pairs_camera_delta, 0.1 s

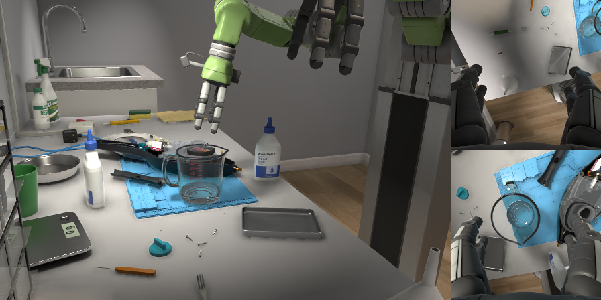R -48 -70 908, -25 94 21, -9 -24 97, 126, tips 18 -74 147, 18 74 147, -18 74 147, -18 -74 147. L 126 -129 526, -20 94 29, -3 -31 95, 126, tips 18 74 147, 18 -74 147, -18 -74 147, -18 74 147. Camera 403, 2 -95 -30

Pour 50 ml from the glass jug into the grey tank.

R: position x=+7 y=+15 z=-13 rotation rx=+2.4 ry=-12.0 rz=-1.8 thumb thumb_x=+0 thumb_y=+0 thumb_z=+0 index index_x=+0 index_y=+0 index_z=+0 | L: position x=+0 y=+0 z=-1 rotation rx=+0.0 ry=+0.3 rz=+0.1
